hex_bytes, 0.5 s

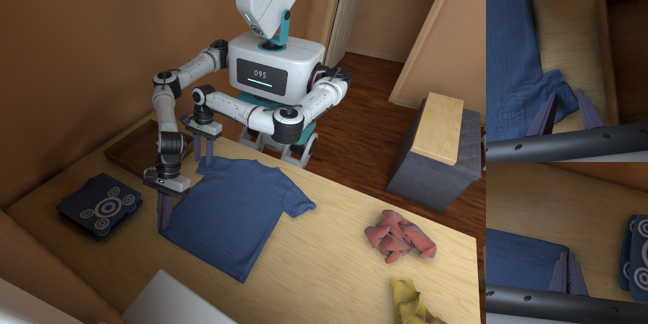R -243 669 403, -18 90 -40, -91 0 41, 4. L -153 674 680, -10 98 -18, -87 0 50, 40. Base. Camera 690, 0 71 70, 100 0 0

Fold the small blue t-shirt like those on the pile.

800800800800800800FCE7FA79F80B7F6802801E00800800800
